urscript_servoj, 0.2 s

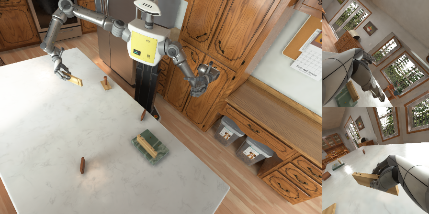R joints 83 93 -121 92 -157 -44 -59, 517 -411 1033, -9 81 -57, 99 14 4, 12, tips 17 39 135, 27 69 136, 7 66 135, -11 63 131. L joints 4 47 46 135 77 -63 87, 503 455 1362, 56 -83 -5, -83 -55 -6, 104, tips 9 10 133, 25 -112 135, 7 -113 135, -11 -113 131. Torso joints 810. Base. Camera 1307 472 1959, -67 -12 -73, -36 92 18
servoj([1.4418, 1.6160, -2.1066, 1.6023, -2.7440, -0.7654, -1.0247]) # right
rq_move(226) # right
set_thumb([0.017, 0.039, 0.135]) # right
set_index([0.027, 0.069, 0.136]) # right
set_middle([0.007, 0.066, 0.135]) # right
set_ring([-0.011, 0.063, 0.131]) # right
servoj([0.0732, 0.8233, 0.8112, 2.3489, 1.3452, -1.0913, 1.5248]) # left
rq_move(0) # left
set_thumb([0.009, 0.010, 0.133]) # left
set_index([0.025, -0.112, 0.135]) # left
set_middle([0.007, -0.113, 0.135]) # left
set_ring([-0.011, -0.113, 0.131]) # left
set_torso([0.810])
set_base([0.000, 0.000, 0.0000])

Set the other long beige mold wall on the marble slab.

servoj([1.5653, 1.6813, -2.1377, 1.6642, -2.8438, -0.7435, -0.8964]) # right
rq_move(255) # right
set_thumb([0.020, 0.053, 0.130]) # right
set_index([0.026, 0.063, 0.135]) # right
set_middle([0.007, 0.061, 0.133]) # right
set_ring([-0.011, 0.059, 0.130]) # right
set_base([0.000, 0.000, 0.0002])
